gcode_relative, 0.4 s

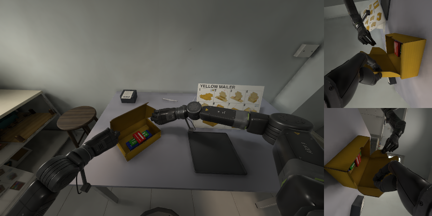R 543 -99 156, 75 45 -49, -44 89 13, 0, tips 15 42 124, 23 50 125, 7 51 125, -10 40 63, -21 39 57. L 477 124 155, 88 2 -48, -11 98 -15, 0, tips 15 -41 123, 21 -51 124, 8 -55 125, -10 -42 56, -22 -41 51. Base. Head -15 36. Camera 119 -22 592, 73 -20 -65, -25 -97 2

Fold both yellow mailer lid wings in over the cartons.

T1 G91 G1 X-6.0 Y11.2 Z-1.3 A1.3 B0.0 C-0.3 S0.0
T1 M100 (ring) -0.1 1.1 -2.7
T1 M100 (little) -0.5 0.6 -1.5
T2 G91 G1 X2.2 Y-11.7 Z-0.5 A-0.2 B-0.1 C0.0 S0.0
T2 M100 (thumb) 1.2 0.1 0.1
